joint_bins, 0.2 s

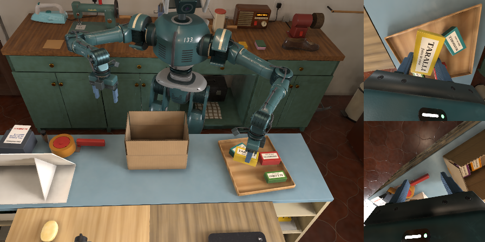R joints 91 48 -76 104 94 -104 56, 450 -216 240, 0 0 -100, 1 100 0, 80. L joints 77 71 -81 87 85 -86 104, 463 453 117, 1 1 -100, -100 5 -1, 53. Torso joints 454. Base. Camera 1307 334 1056, -70 -16 -69, -28 96 6

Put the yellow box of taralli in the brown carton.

128 128 128 128 128 128 128 185 139 118 135 141 130 109 126 94 128 128 128 128
